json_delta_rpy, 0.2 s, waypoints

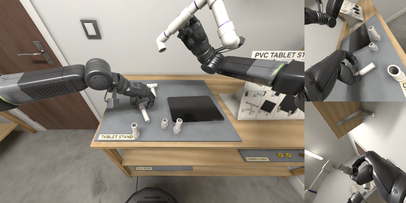R 547 -100 359, -62 69 36, 72 33 61, 19, tips 15 29 124, 23 63 125, 8 64 124, -11 43 56, -22 42 51. L 478 39 74, 13 -6 -99, -34 94 -10, 40, tips 15 -19 124, 24 -74 125, 7 -74 125, -10 -40 66, -22 -39 60. Base. Head 0 35. Camera 169 0 410, 71 0 -71, 0 -100 0

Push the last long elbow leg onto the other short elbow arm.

{"right": {"position": {"x": -10.7, "y": 7.9, "z": 9.3}, "rotation": {"roll": 5.3, "pitch": -8.3, "yaw": -3.9}, "grip": 0.04, "thumb": {"thumb_x": 4.4, "thumb_y": 25.7, "thumb_z": -9.8}, "index": {"index_x": -1.2, "index_y": -11.3, "index_z": -3.6}, "middle": {"middle_x": -1.0, "middle_y": -11.7, "middle_z": -4.7}, "ring": {"ring_x": -0.2, "ring_y": 0.2, "ring_z": -0.1}, "little": {"little_x": 0.4, "little_y": 0.0, "little_z": 0.0}}, "left": {"position": {"x": -6.8, "y": -10.4, "z": 49.5}, "rotation": {"roll": -6.3, "pitch": -3.6, "yaw": -1.6}, "grip": 0.44, "thumb": {"thumb_x": 0.0, "thumb_y": 3.0, "thumb_z": 0.0}, "index": {"index_x": 0.0, "index_y": -3.0, "index_z": 0.0}, "middle": {"middle_x": 0.0, "middle_y": -3.0, "middle_z": 0.0}, "ring": {"ring_x": -0.1, "ring_y": -0.1, "ring_z": -0.4}, "little": {"little_x": 0.2, "little_y": 0.0, "little_z": 0.1}}, "base": {"forward": 0.1, "left": 0.2, "turn_left": 0.0}, "head": {"pan": -0.2, "tilt": 0.1}}
